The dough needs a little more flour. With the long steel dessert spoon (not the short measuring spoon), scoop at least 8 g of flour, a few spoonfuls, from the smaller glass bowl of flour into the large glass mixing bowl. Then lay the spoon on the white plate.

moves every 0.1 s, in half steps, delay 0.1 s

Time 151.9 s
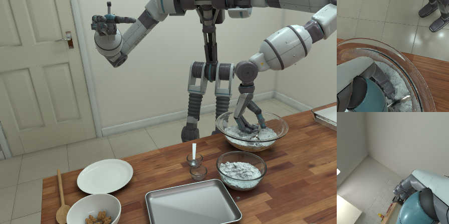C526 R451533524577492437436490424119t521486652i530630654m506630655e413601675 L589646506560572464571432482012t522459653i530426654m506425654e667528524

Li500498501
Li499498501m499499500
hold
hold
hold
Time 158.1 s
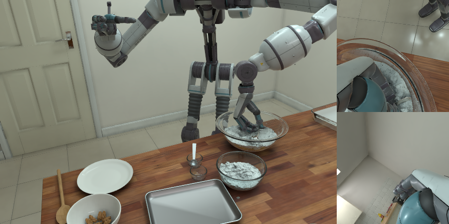C526 R451533524577492437436490424119t521486652i530630654m506630655e413601675 L588646506560572464571432482000t519452653i525435654m507434654e667528524

hold
hold
hold
hold
hold
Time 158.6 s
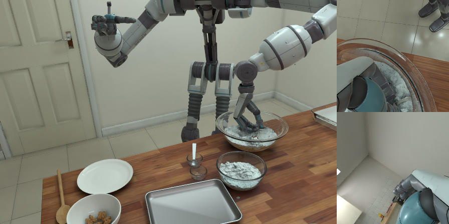C526 R451533524577492437436490424119t521486652i530630654m506630655e413601675 L588646506560572464571432482000t519452653i525435654m507434654e667528524

hold
hold
hold
hold
hold
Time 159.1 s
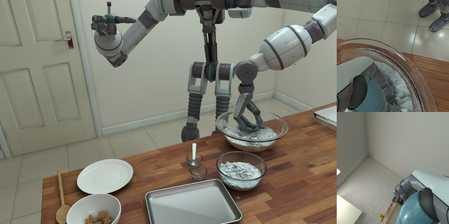C526 R451533524577492437436490424119t521486652i530630654m506630655e413601675 L588646506560572464571432482000t519452653i525435654m507434654e667528524

hold
hold
hold
hold
hold
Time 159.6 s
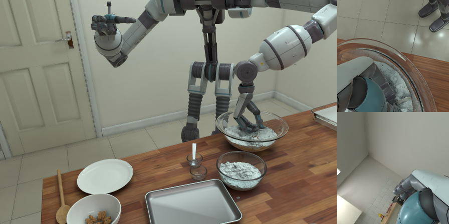C526 R451533524577492437436490424119t521486652i530630654m506630655e413601675 L588646506560572464571432482000t519452653i525435654m507434654e667528524

hold
hold
hold
hold
hold
